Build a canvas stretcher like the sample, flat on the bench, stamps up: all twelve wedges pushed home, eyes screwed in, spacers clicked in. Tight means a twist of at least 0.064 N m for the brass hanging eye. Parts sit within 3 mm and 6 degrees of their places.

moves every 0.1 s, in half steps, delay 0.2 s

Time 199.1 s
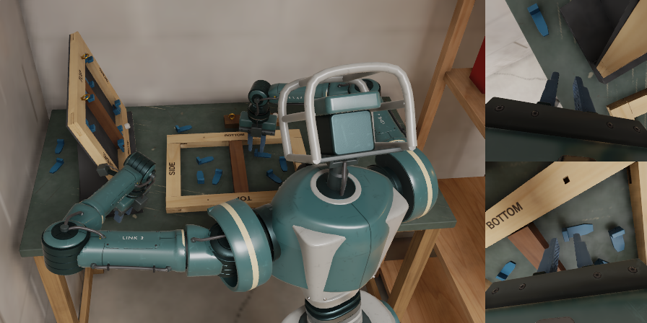C543 R523784571500600500599500487026e593712547 L429775489471595512556506583026e424710410

L411504495481572482500e499492518
L417510498480574486500e494496544
L422518501480572490500e495498558
L441532501483558493500
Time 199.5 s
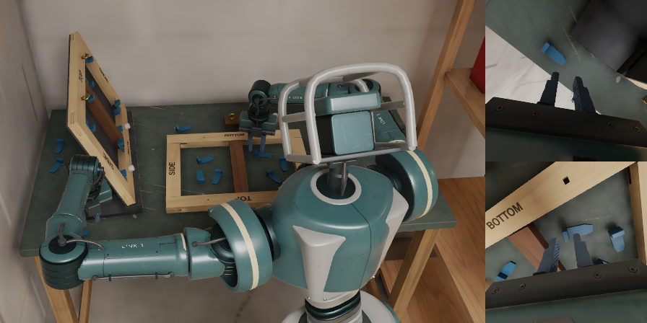C543 R523784571500600500599500487026e593713547 L411775486489599510583504555026e425710406

R500502500 L467540500491532496500
L490538500496512499500
L498520500
hold
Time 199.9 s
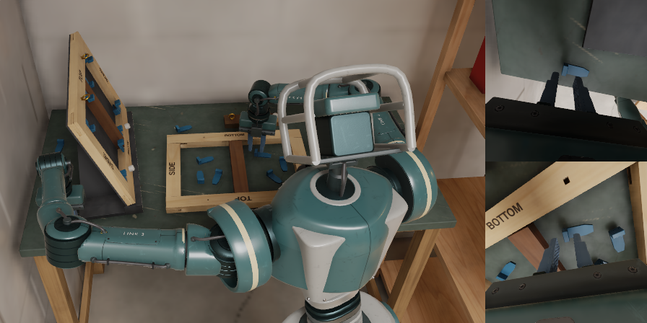C543 R523784571500600500599500487026e593713547 L396782486501600499600499510026e424711417

hold
R500510500 L498510500
R500520500 L498520502
R500524502 L498524502
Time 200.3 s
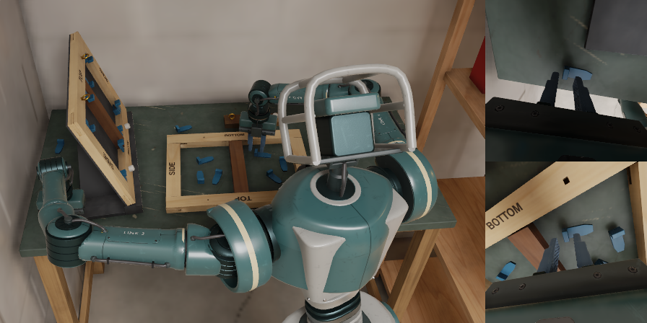C543 R523784571500600500599500487026e593713547 L396784486500600499600500508026e424711418

R500520502500500500474 L500520500500500500474
R500512500 L500512500
hold
hold
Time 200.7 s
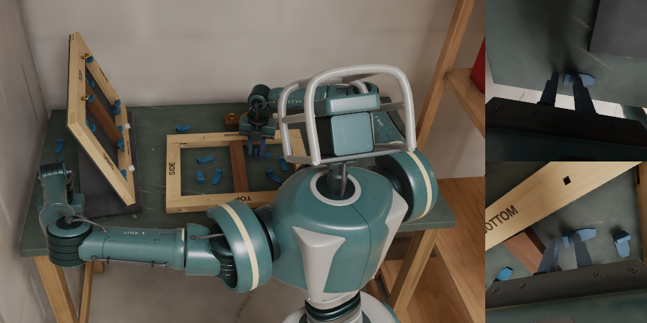C543 R522789571500600500599499487021e592715547 L396789486500600499600500508025e424713419

hold
hold
R502500500 L500498500
R504482503 L500476500500502502500
R511460506500496500500 L500450498500504502500
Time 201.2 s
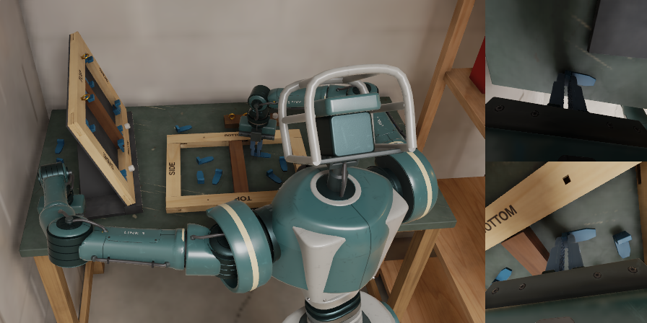C543 R522789571500600500599500487008e592715547 L396789486500600499600500508008e424713419

R533450521500484500500 L507434483500512500500
R554458537500474500500e540474504 L517436467500526500500
R559482542500472500500 L534458452500548500500
R552506537500474500500 L553482445498568500500
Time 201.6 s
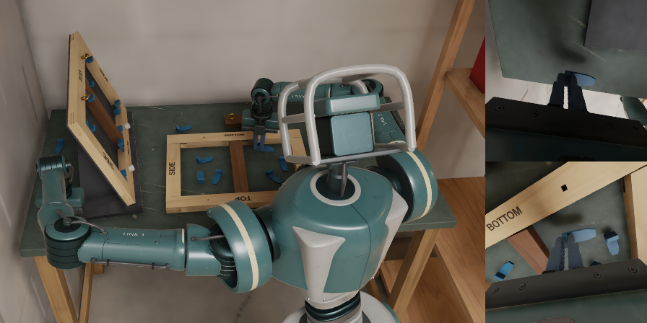C543 R526782573501600500600499493008e596712548 L396780484500600499600501504008e424711416

R530522522500484498500 L567496460498578500500
R509526508 L576496484498580500500
R500530500 L588494509498584498500
R500530500 L595492527498586498500
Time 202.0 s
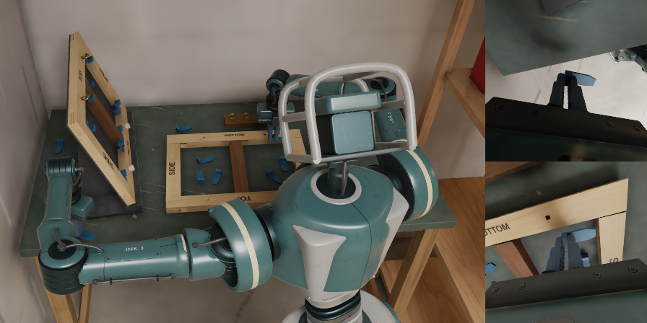C543 R536782581501600500599499510008e603711548 L407774474499600499591501458008e426711402

R500528500 L598492542498584500500
R500526500 L594494551498578500500e492482553
L587494556498572498500e493478566
R502508500 L581492557500568498500e497478569
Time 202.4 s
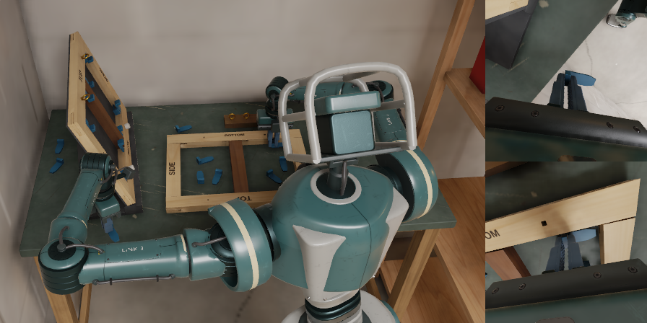C543 R536788581501600500599499511008e602714548 L427772479499600499547499412008e425710404

L580494560500572498500
R502508500500500500500 L581494565500576498500
L584494569498582500500
L584496571500588500500
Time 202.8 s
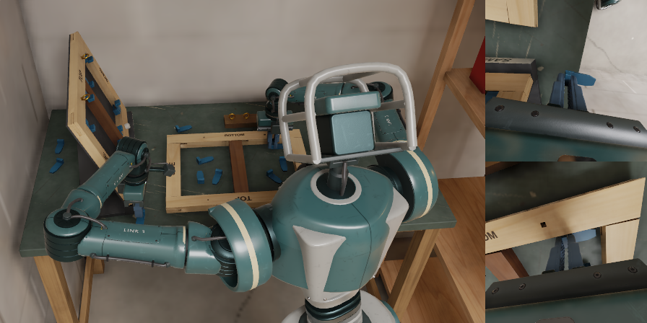C543 R536789581501600500599499511008e602715548 L446771491499600499493499400008e424706420

L582504573500598498500
L579510577500602498500e534498598
L578518578500598500500e544500600
L573526577500588500500
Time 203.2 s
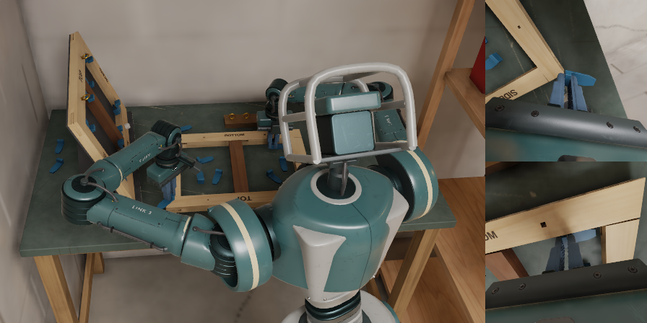C543 R536789581501600500599499511008e602715548 L462770505499600498439498420008e428704442

L553538563500564500500
L536546546502542500500
L518544524502520500500
L503538507500506500500
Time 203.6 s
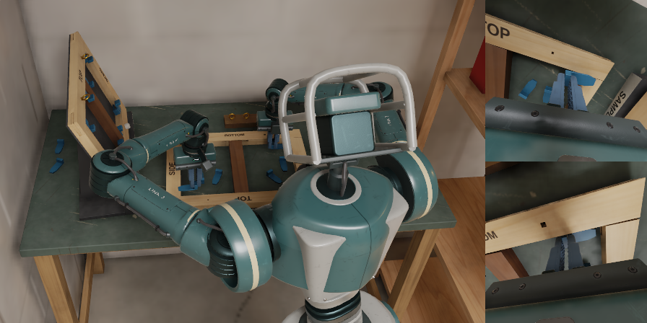C543 R536789581501600500599499511008e602715548 L480776523499600498402499483008e438706462

L498534502
L498532502
L500530500
L500528500
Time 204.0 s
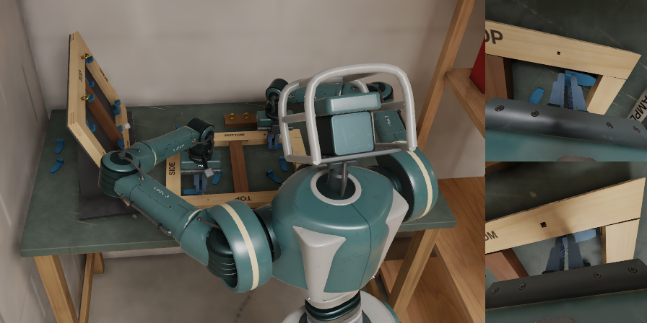C543 R536789581501600500599499511008e602715548 L482784525499600498400499492008e441711466

L500516500
hold
hold
R505502505 L493502495
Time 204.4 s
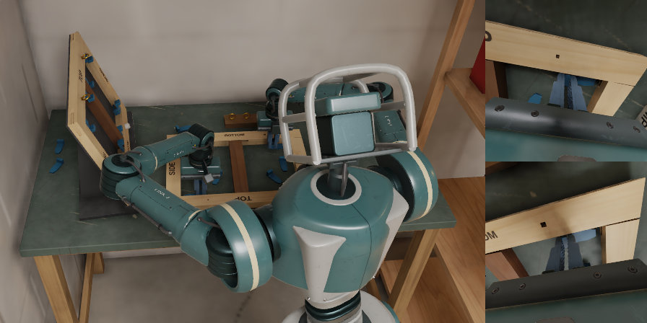C543 R536789581501600501599499511008e602715548 L482789525499600499400499492008e441714466

R510496510 L488496489
R513494509 L487496491
R509494504 L493496497
R506498501 L494498499
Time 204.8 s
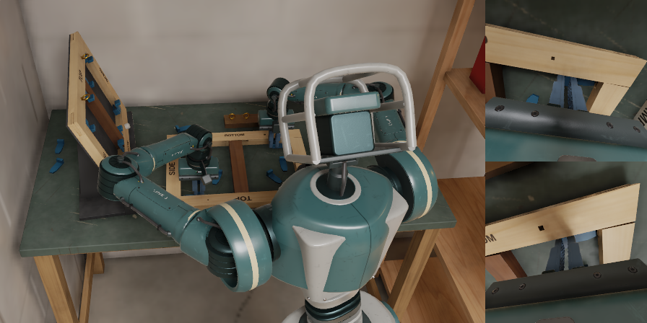C543 R538789582501600500599499511008e602715548 L481789524499600498400499492008e440713465

R506500501 L492500498
L494500499
hold
hold
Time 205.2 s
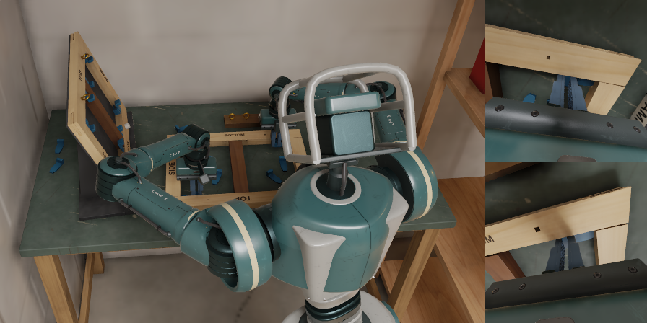C543 R539788582501600500599499511008e604715548 L479789524499600498400499492008e439713464

L496500499
L494500499
L492500498
L494500499
L496500499
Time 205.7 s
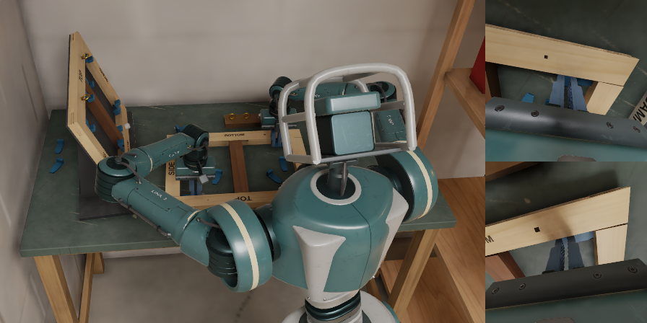C543 R539788582501600500599499511008e604715548 L479789524499600498400499492008e439713464

hold
hold
hold
R510500500 L492500498
R520500500 L484500499500502500500
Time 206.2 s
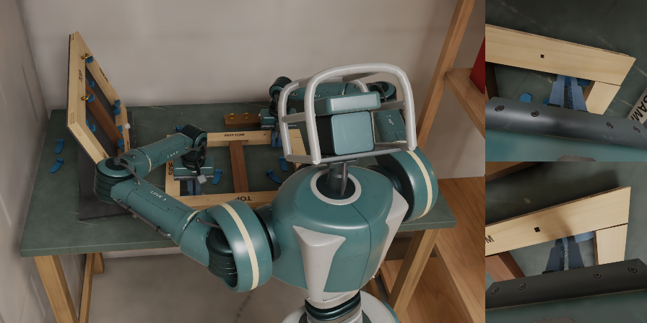C543 R539788582501600500599499511008e604715548 L478789524499600498400499492008e438713463

R522500502 L484500499
R516500501 L490502498
L494502499
R502500500500500500510 L498500500500500500510
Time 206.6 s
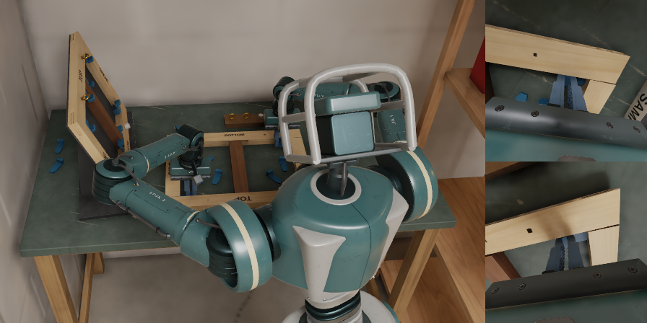C543 R542788582501600500599499511008e607714548 L475789524499600498400499493008e437713462

R500502500500500500509 L500500500500500500509
L500500500
R500500500
R500496500 L500496500
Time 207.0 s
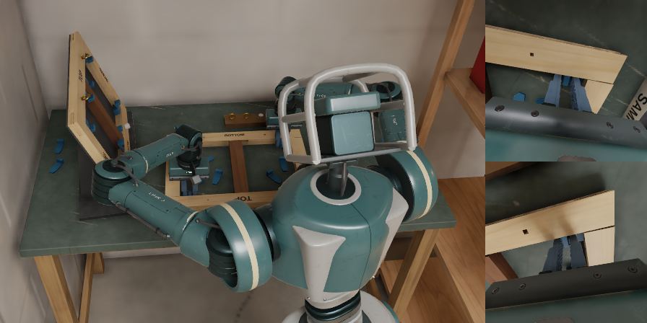C543 R543788582501600500599499511017e608714548 L474789523499600498400499493017e437713461

R500476500 L500478500
R500458498500494500500 L503458505500494500500
R500454488500468500500 L520456524500466500500e515476519
R501464476500438500509 L536468548500438498509e534478543
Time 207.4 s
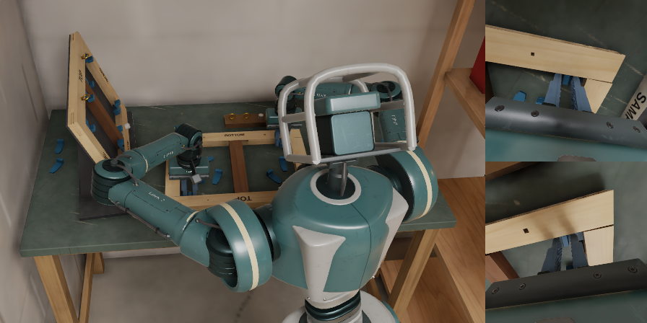C543 R543786582501600500599499511017e608713548 L474787523499600498400499493017e437712461

R502486470500416500500e517490497 L547488564502418500500e548492558
R503504464500404500500 L555506572500404500500e560508567
R503508464500402500500 L557512574500400500500
R503512462498400500500 L554516570502404500500
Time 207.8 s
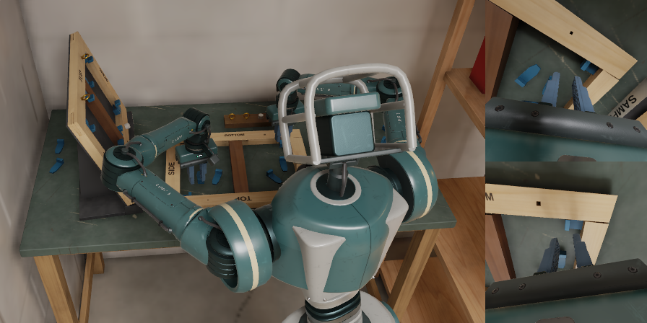C543 R544779578501600501586499551026e612710547 L481780533499600499412499452026e444709469

R501510462498398500500 L542520555502422500500
R503512464500404500500 L527522538502448500500
R501516472500426500500 L513516519502476500500
R501520482500450500500
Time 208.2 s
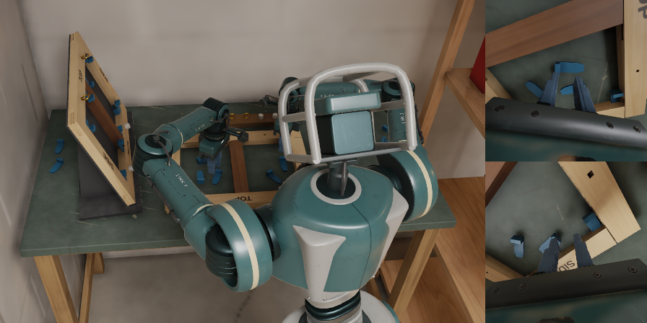C543 R544781571500600500536500593026e615711547 L492782546499600499457498410026e458712482

R500512492500474500500 L500502500500500500500
R501504496
L500500500
hold
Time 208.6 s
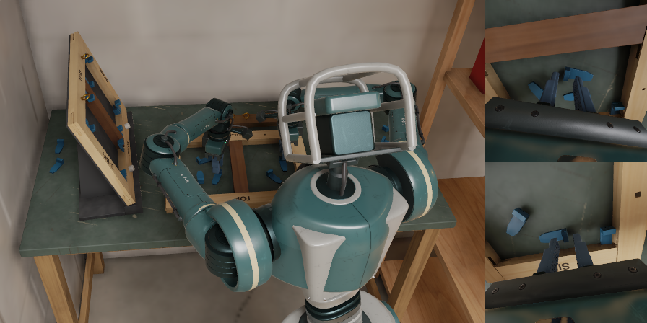C543 R545784565500600500486500599026e616713547 L494785550499600499473499404026e461713484

R500502500
R500510500 L500510500
R500518500e494498501 L500518500
R500522502e494502501 L500522500e500508502
R498520502 L500520500
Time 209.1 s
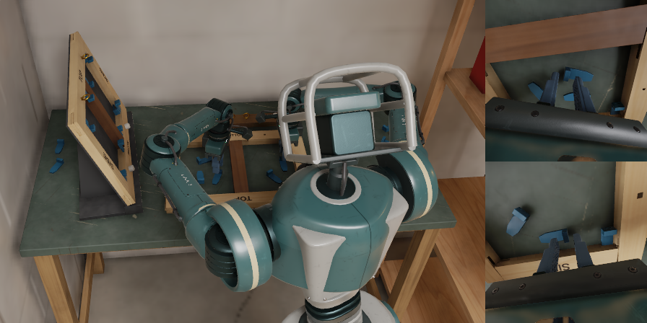C543 R545785565500600500486500599026e616713547 L494786550499600499473499404026e461714484

L500512500
R500504500
R500502500500500500474 L500504498500500500474
hold
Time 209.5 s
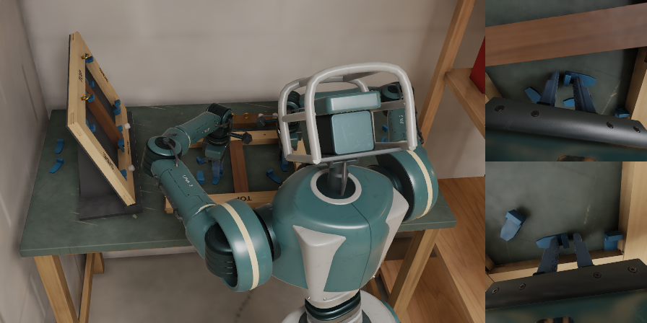C543 R545789565500600500486500599026e615714547 L494789550499600499473499404026e462715485

L500504500
hold
hold
hold
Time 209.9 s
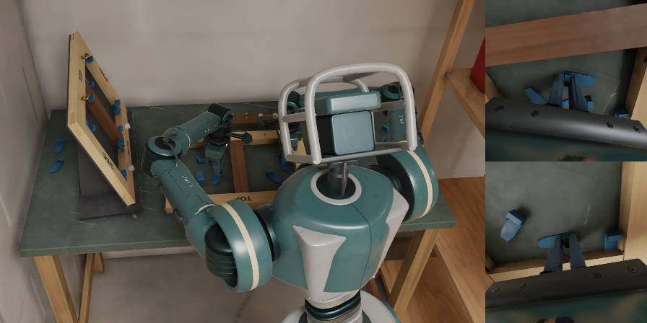C543 R545789565500600500486500599009e615714547 L494789549499600499473499404009e462715485

R500498500 L498500498
R496478497 L497480495
R486454487 L492458486
R463452460 L480452457
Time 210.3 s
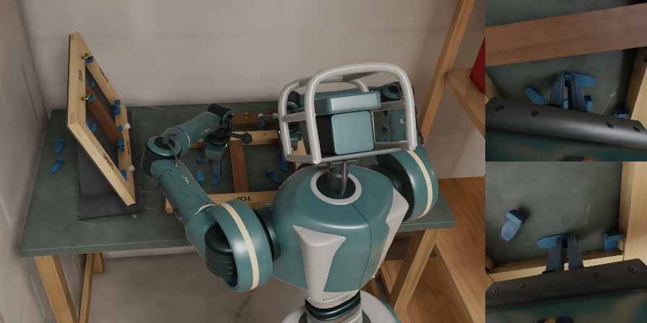C543 R545788565501600500486500599008e616714547 L494789549499600499473499404008e461715484

R439464435 L464464426
R427476423 L455478410500500498500
R426484420500502500500 L454484403
R429494423 L454488401
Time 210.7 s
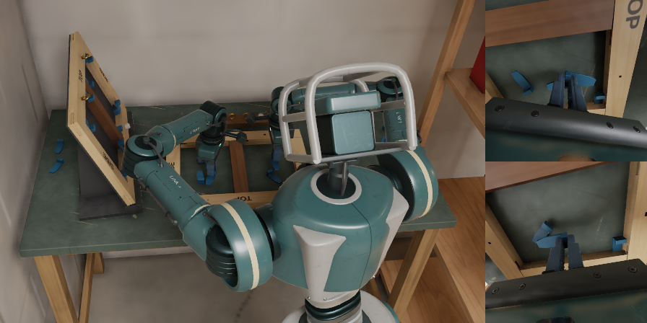C543 R535779555500600500486500599008e611710547 L488780538499600500473499404008e452709477

R436504430e429496496 L454488401
R458520455 L452490401
R483534482 L455490408
R497538495 L464492424
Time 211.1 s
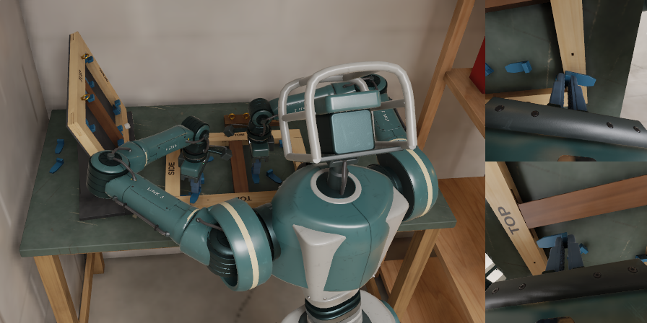C543 R521779539501600501486499599008e596709547 L478777516500600500473500404008e436705459

R500532500 L474494446
R500530502 L485498471
R500528502
R502518500 L500500500
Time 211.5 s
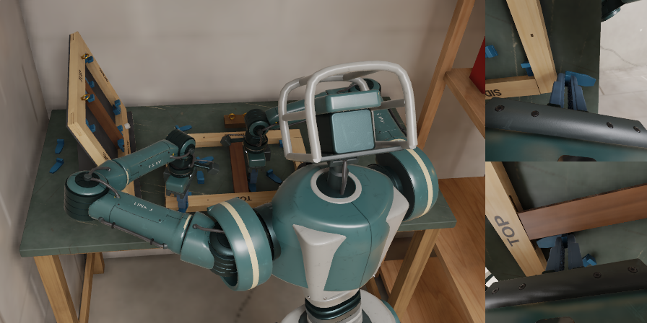C543 R520786537500600500487500599008e593712547 L471776502500600499473499404008e428704442

hold
hold
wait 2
R500492500
R500482498
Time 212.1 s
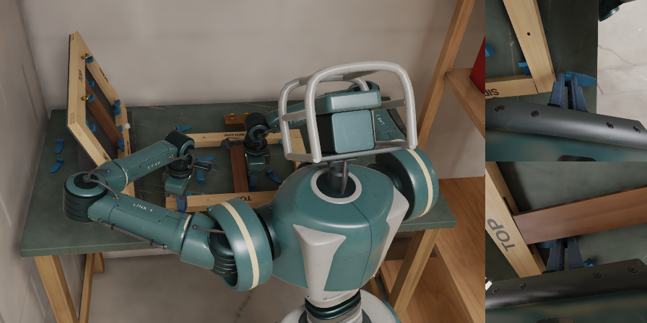C543 R520789537500600500487500599008e592714547 L471776501500600499473499404008e428704441

R497478495
R496484491
R498492491
R499496494
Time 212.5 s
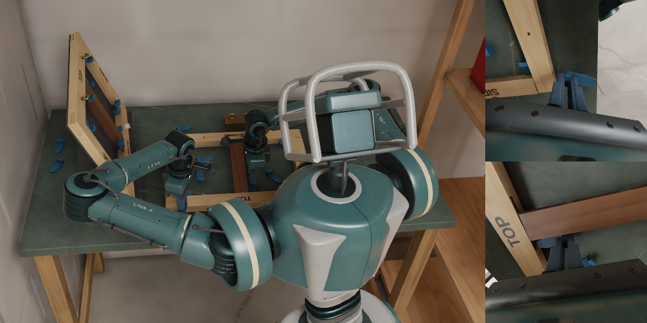C543 R519786537500600500487500599008e592713547 L471776501500600499473499404008e428704441

R499498494
R499500494
R499500496
hold
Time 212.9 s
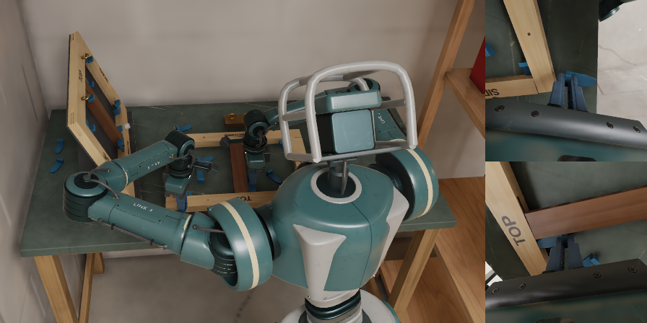C543 R519785535500600500487500599008e592712547 L471775501500600499473499404008e428704441

hold
R500500490
R502500480
R502500480
R503500486
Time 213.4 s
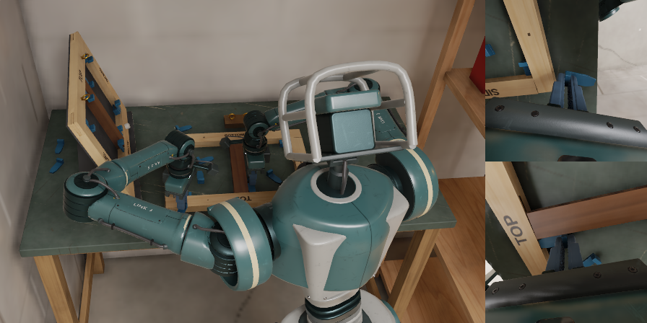C543 R519785534500600500486500599008e592712547 L471776501500600499473499404008e428704441

R502500492
R500500498500500500510
R500500500500500500509
hold
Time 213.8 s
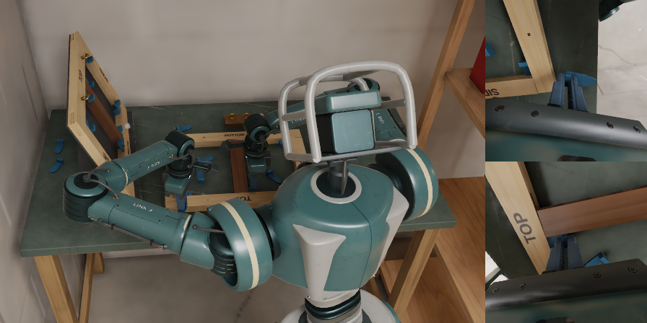C543 R520785531500600500487500599008e592712547 L471776501500600499473499404008e428704441

hold
R500496500
R500476500
R491454502
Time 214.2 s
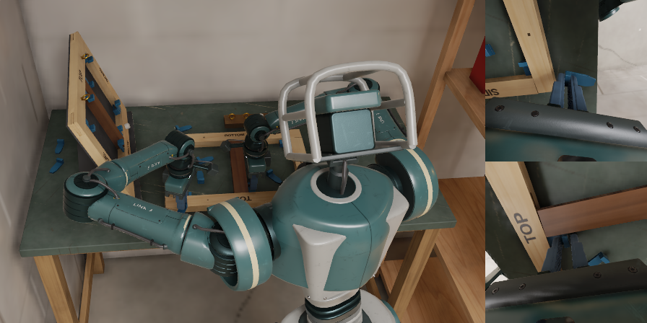C543 R520785531500600500487500599017e592712547 L471776501500600499473499404008e428704441

R458460508
R422478513500500500509
R401496517500498498500
R394510520
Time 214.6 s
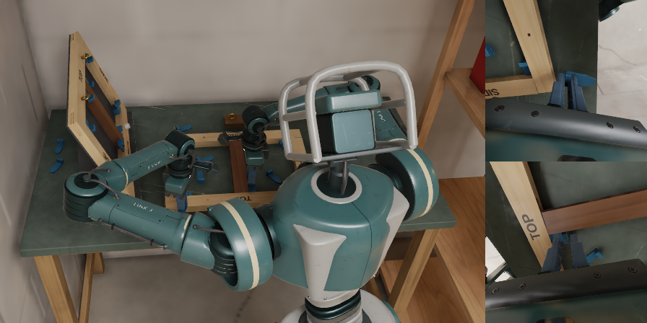C543 R516778532500600500487500599017e589709546 L471775501500600499473499404008e428704441

R394514520500498500500
R398518519
R424528514502498502500
R456536508
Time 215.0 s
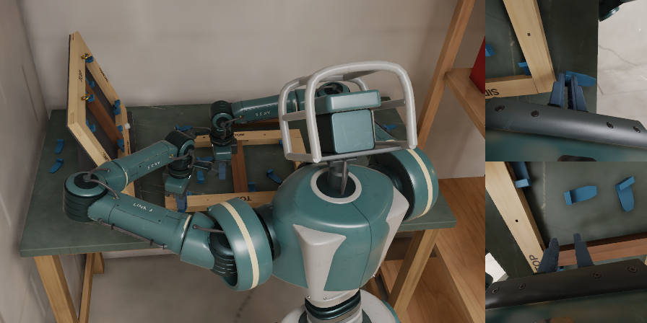C543 R493778536501600500485500599026e567712539 L471776501500600499473499404008e428704441

R481524504
hold
hold
hold
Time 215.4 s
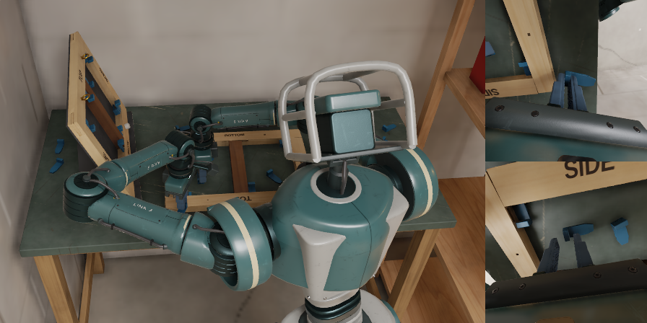C543 R482784537501600500485500599026e556717532 L471776501500600499473499404008e428704441

hold
hold
R500502502
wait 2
R500500500
